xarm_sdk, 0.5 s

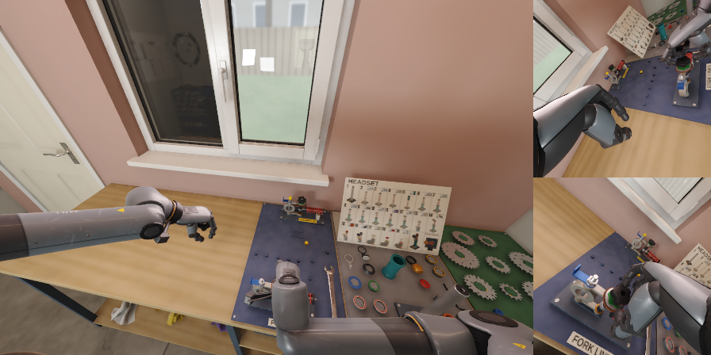R 398 5 123, 1 1 -100, 100 -2 1, 25, tips 17 19 108, 27 78 110, 6 44 75, -13 40 67. L 469 267 232, 0 -1 -100, -73 68 -1, 3, tips 17 -32 123, 25 -60 125, 6 -44 75, -13 -40 66. Base. Camera 138 14 728, 81 12 -58, 15 -99 0
right.set_servo_cartesian([398.2, 4.6, 123.4, 179.6, -0.3, 88.9])
right.set_gripper_position(225)
right.move_thumb(17.4, 18.8, 107.5)
right.move_index(26.8, 77.6, 109.7)
right.move_middle(5.6, 43.8, 74.8)
right.move_ring(-13.1, 40.1, 66.6)
left.set_servo_cartesian([469.2, 267.3, 231.6, -179.5, -0.2, -133.0])
left.set_gripper_position(28)
left.move_thumb(17.0, -32.4, 123.2)
left.move_index(24.7, -60.2, 124.6)
left.move_middle(5.6, -43.9, 74.6)
left.move_ring(-13.1, -40.0, 66.4)
base.move(0.0, 0.0, 0.0)

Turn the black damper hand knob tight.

right.set_servo_cartesian([417.2, 4.1, 122.1, 179.7, -0.2, 89.0])
right.set_gripper_position(209)
right.move_thumb(17.2, 19.0, 107.5)
right.move_index(26.8, 73.2, 108.8)
right.move_middle(5.6, 43.8, 74.9)
right.move_ring(-13.2, 39.8, 67.0)
left.set_servo_cartesian([468.5, 266.8, 231.9, -179.5, -0.2, -133.0])
left.set_gripper_position(33)
left.move_thumb(17.1, -32.8, 123.4)
left.move_index(25.1, -60.2, 124.7)
left.move_middle(5.6, -43.9, 74.7)
left.move_ring(-13.2, -40.2, 66.1)
base.move(-0.1, 0.0, 0.0)
